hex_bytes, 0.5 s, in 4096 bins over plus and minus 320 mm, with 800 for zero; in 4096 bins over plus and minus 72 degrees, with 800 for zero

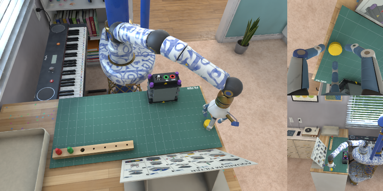R 332 816 456, 0 100 0, -100 0 -1, 60, tips 0 -38 147, 32 19 147, -33 19 147. Base. Camera 873, 2 81 59, 100 -2 0

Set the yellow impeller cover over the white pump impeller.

7EE8088A57FF8007F2939800800800800800800800800800800800800
